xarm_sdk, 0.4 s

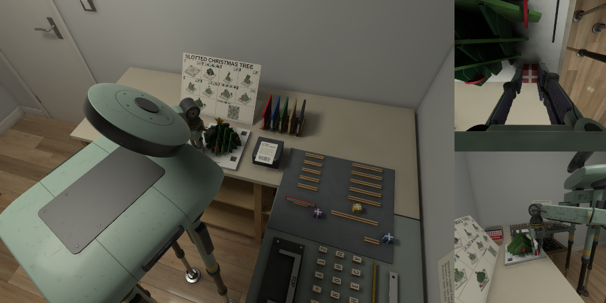R 466 236 49, 0 0 -100, -94 -34 0, 25. Base. Camera -85 -498 1097, 45 45 -77, 63 -77 -9
arm.set_servo_cartesian([466.4, 235.6, 49.0, -180.0, -0.3, -69.9])
arm.set_gripper_position(179)
base.move(0.0, 0.0, 0.0)

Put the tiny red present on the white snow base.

arm.set_servo_cartesian([466.6, 235.7, 42.2, -179.9, -0.3, -69.9])
arm.set_gripper_position(285)
base.move(0.2, 0.0, 0.0)
